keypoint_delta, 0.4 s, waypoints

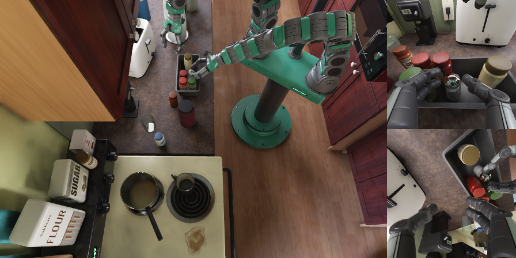R -137 939 875, -18 94 -30, 84 -1 -54, 53, tips 0 -36 145, 12 35 147, -12 34 147. L -31 1046 814, -87 49 -4, 2 12 99, 39, tips 0 29 145, 12 -28 147, -12 -28 147. Camera 1140, -2 91 41, 100 3 0

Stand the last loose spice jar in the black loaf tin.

R502517405501503507511503506t500499500i500502500m500501500 L560452490501500505500500496t500500500i500500500m500500500
